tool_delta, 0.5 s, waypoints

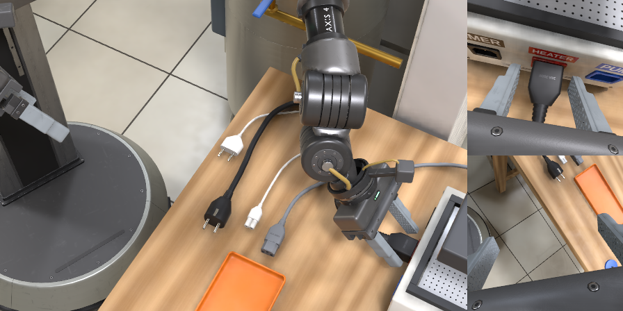R -264 830 624, 58 81 0, 55 -40 -73, 110. L 249 1039 538, 60 73 -34, -49 0 -87, 54. Camera 1900, 0 83 56, 100 0 0

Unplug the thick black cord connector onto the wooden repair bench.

R500500500 L500500506500500500460
